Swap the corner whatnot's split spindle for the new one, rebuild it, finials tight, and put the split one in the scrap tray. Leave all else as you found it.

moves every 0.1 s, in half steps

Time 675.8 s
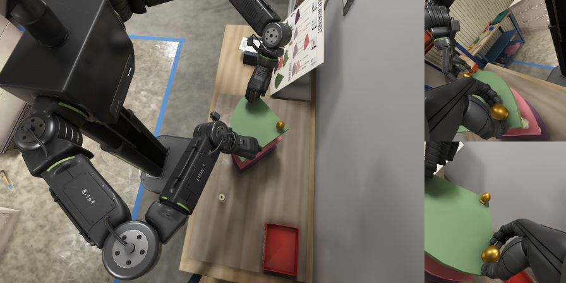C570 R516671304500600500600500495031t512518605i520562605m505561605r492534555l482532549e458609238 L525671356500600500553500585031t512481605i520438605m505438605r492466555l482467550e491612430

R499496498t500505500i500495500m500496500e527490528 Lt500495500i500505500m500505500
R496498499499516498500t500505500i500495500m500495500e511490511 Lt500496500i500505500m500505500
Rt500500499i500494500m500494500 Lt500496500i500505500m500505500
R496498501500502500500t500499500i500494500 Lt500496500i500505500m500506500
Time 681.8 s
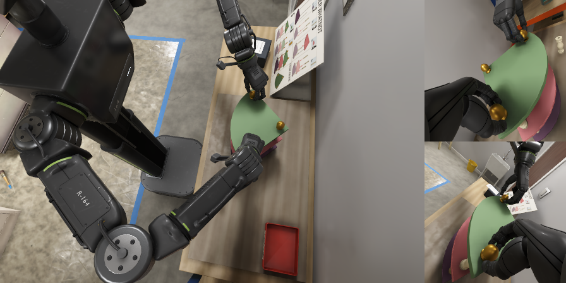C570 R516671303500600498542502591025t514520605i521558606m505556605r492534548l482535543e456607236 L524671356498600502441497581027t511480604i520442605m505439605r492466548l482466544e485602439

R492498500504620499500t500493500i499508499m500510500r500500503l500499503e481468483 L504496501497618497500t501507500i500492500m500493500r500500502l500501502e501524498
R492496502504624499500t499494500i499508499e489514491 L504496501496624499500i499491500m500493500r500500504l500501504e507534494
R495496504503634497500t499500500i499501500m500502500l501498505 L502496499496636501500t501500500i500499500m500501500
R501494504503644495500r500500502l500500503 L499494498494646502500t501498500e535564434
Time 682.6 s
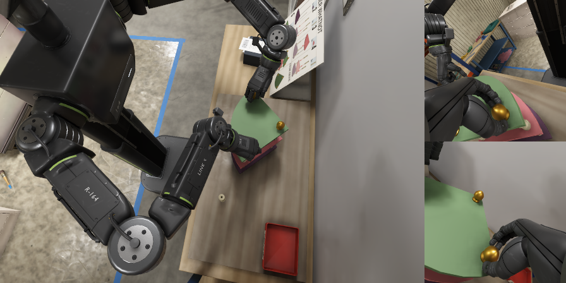C570 R516671303500600501599500488027t513520605i520560605m505559605r492533555l482533550e459608239 L526671356500600500558500581028t513480604i520440606m505439605r492466555l482467550e492613427

Rt500505500i500495500m500495500 Lt500496500i500506500m500505500
Rt501500500i500495500m500495500 Lt500496500i500506500m500505500
R498498501t500499500 Lt500501500i500506500
Rt500503500i500499500m500499500 Lt500498500i500502500m500501500
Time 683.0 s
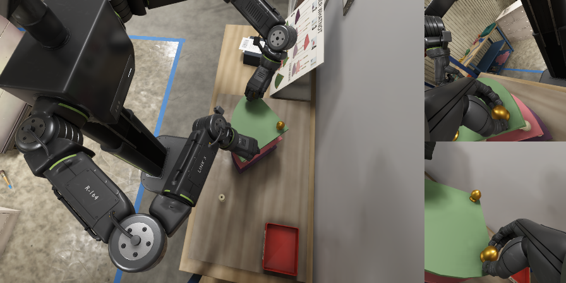C570 R516670303500600500599500483023t513520605i520556606m505555605r492533555l482533550e460608240 L525670356500600500562501578022t512479605i521445606m505444606r492466555l482467550e492613425

Rt500508498i500498499m500498499l500500499 Lt501493499i499503499m500502499
R498500501500482500500t501513497i499496498m500496498r500500498l500500498 L498500501500484500500t501488497i499505498m500503498r500500498l501500498
R500500500500440500500t501513496i499494498m500495497l501500498e474484474 L498500501502440499500t501487497i499507498m500505498e482488540
R502500499498398501500t501513497i499493499m500494498r500500497l501500498 L498500499502398499500t501486496i499508498m500506498r500500497
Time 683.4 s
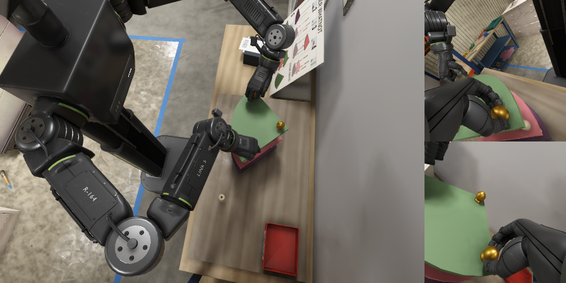C570 R516671303500600500600500499020t513522604i520555605m505554604r492533553l482533548e459608239 L525671356500600501549499587020t512477605i521445606m506444605r492466553l483467548e492613427

R501498502498370501500l501501498 L499498496502368499500t501489497l501500498e465458574
R501498502500362500500r500500498 L501498496498362499500t502490498i498507498m499505499r500500498
R503498503501368498500i499493498r500500498l500500498 L501498496496370499500t502489497i498507498r500500498l500500498
R507498502503378497500 L501498496496380499500t502487497m500505499r500500498l500500498e484454525
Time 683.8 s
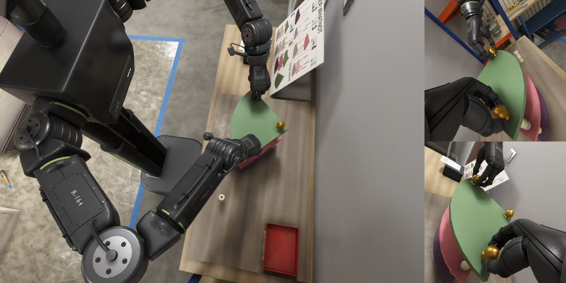C570 R516671304499600498575502566019t512523605i520556606m505555605r492533551l482533546e454602235 L526671355500600502477498597020t513478605i520446606m505446605r492466551l483467546e486605438

R507498502503384497500t502511497r500500498l500500498e513532509 L499498498496384501500t501486496i498507498r500500498l500500498
R505498503503380497500 L501500498498380501500r500500498
R502498506504372499500 L503500497498372499500i499507498l500499498
R499498504504362499500t498513496i499494498m500497499r500501498l500501498e554556558 L506498498499362496500r499499498e527526463
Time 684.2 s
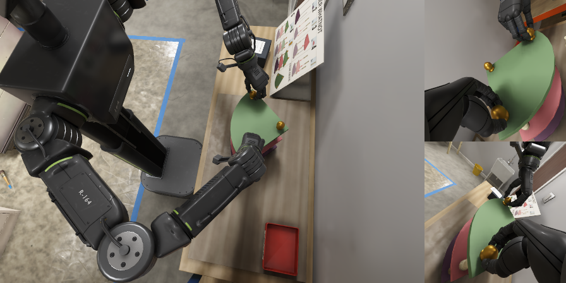C570 R517671304500600498518502598019t516522605i520555605m505553605r492533549l482534545e457608237 L525671355498600501423498563019t511478604i520447605m506445605r492467549l482467544e486603439

R499498504504368501500 L506498500498366494500
R499498504504404501500 L504496501498404494500
R499498502502460501500t498508498i500496499m500498499 L500498500499460496500t503491498i499504499m500503499
R496500499500534500500t500502500i500499500m500499500r500500501l500500501e484492480 L496498501500534500500t501498500i500501500m500501500e491494519
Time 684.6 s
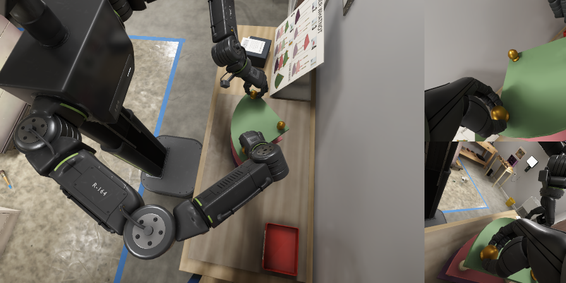C570 R517670304500600500471500596020t515523604i520556605m505554605r492534548l482534543e464613245 L526670355500600500402500521020t511479604i520447605m506445605r491466548l482466543e489607433

R493500498500592500500t500499500i500501500m500501500 L495500504500590500500t501500500i500499500m500499500r500500501
R493498496500624500500t500498500i499501500m500501500 L495500505500622500500t500501500i500498500m500498500
R493498496502632499500t500498500i499502500m500502500e450444448 L495500505500632500500t499501500i500497500m500497500e479460529
R493496498502628499500t501497500i500502500m500503500 L497498505498628499500t499502500i500498500m500497500
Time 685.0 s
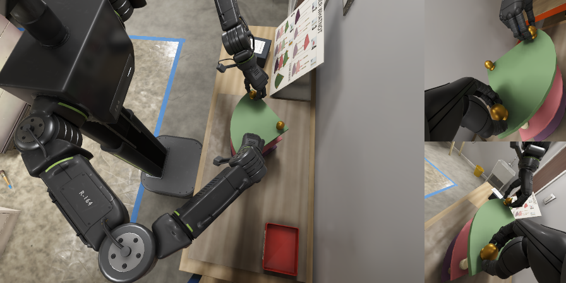C570 R517671303500600498534502594024t515520605i520559606m505555605r492534549l482534544e457608237 L525671356498600502434498575025t511480605i521443606m506442606r492466549l482466543e485604440

R492496500504622499500t500494500i500506500m500508500r500500502l500500501e478450481 L501494504498622499500t500506500i500492500m500493500r500500501l500500501
R491496505504620499500t499493500i500508499m500509500r500499504l500500502e482506482 L504494501495620497500t501506500i499490499m500492499r500501504l500500503e507544490
R493496506504628499500t498495500i500505500r500499503l500499504 L502494499496630499500i499490499m500493499r500501503l500500503
R499496504503640497500t498501500i500498500m500499500r500499503 L499496498496640501500t501499500i499500500m500501500r500501503l500501503
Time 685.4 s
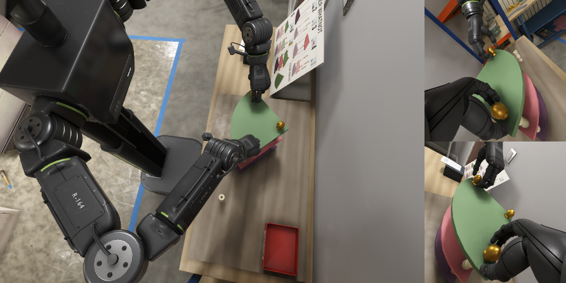C570 R515671303498600498580503560038t514514605i520566605m505564605r492533552l482534546e453605234 L526671357500600503486497599039t512485605i520434605m506435605r492467551l482466546e486606439

R504494501503648495500m500497500r500500503l500499503e536540533 L498496499494648502500t501497500i500505500m500504500r500500502l500500501
R504494501502634493500t499506500m500496500r500501503l501499503e551518548 L497496497494634502500t501493500i500505500m500504500r500499504l500501504
R504494499500594494500t499506500i500494500m500495500e546500545 L495496497494592502500i500505500m500505500r500499503
R500496500i500494500m500495500 L495496497498550501500t500495500i500505500m500505500
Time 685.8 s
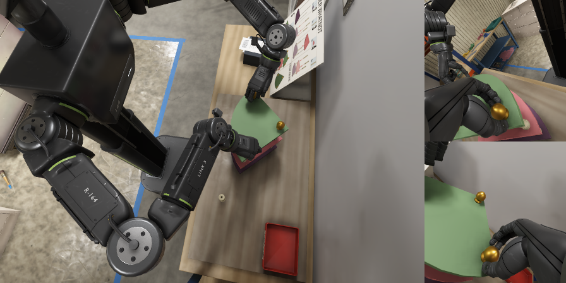C570 R516671304500600501599500488027t513520605i520559606m505559605r492534555l482533550e459609239 L526671356499600500558501581028t513480605i520439605m506439605r492466555l482468550e492613427

Rt500505500i500494500m500495500 Lt500495500i500505500
Rt500500499i500494500m500495500 Lt500495500i500505500m500505500
Ri500494500m500495500 Li500505500m500505500
Rt501503499i500498499m500499499 L498500501t500501500i500505500m499500500
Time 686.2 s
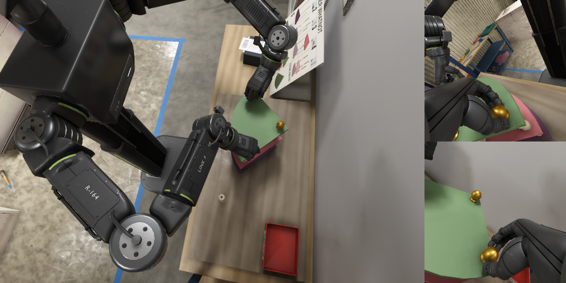C570 R516670304501600500599499483022t512520604i520554606m505554606r492534555l483533550e460608241 L525670356500600500562500578022t513477605i520444606m506443606r492466555l482468550e492613425

Rt501509499i499497499m500499499r499500499l500500499 Lt500495498i500502499m500502499
Rt501514497i499496498m500497498r499500497l500500498 Lt501490497i499503499m500504498r500500498l501499498
R496498501500498500500t501514497i499494498m500496498 L499500502500496500500t501489497
R500498500500464500500i499493498m500495498l501500498e485486483 L498500501500462500500i499504499r500500497
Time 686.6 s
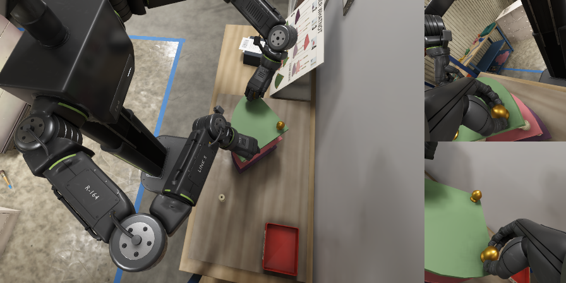C570 R516670304500600500599500484020t512522604i520555605m506555605r491534553l482533549e460608241 L526670356500600500561500579020t513476604i520444605m506443605r492466554l482467549e492613425

R500500500500418500500r500500498l501500498 L498500499500418500500l500500498
R501500502500380500500r500500498 L497498497501380498500r500500498l500500498e462472579
R501500502500362500500r500500498l500500498 L497498497499364498500t501489497i499505498m499505498r500500498
R501498504502364499500e487454491 L499498496498366499500t501488497i499506498m499506498r500500498l500500498e472446556
